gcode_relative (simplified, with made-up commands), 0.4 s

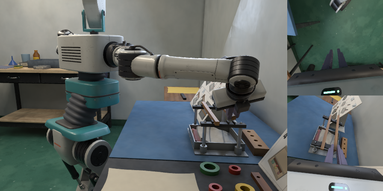R 101 -697 956, 71 30 -63, 57 -77 28, 13. L 332 276 930, 15 20 -97, -79 62 0, 19. Base. Camera -613 -938 1180, 73 65 -23, 67 -75 0

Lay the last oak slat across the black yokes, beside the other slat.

T1 G91 G1 X0.6 Y-0.4 Z-12.9 A0.0 B0.0 C0.0 S0.0
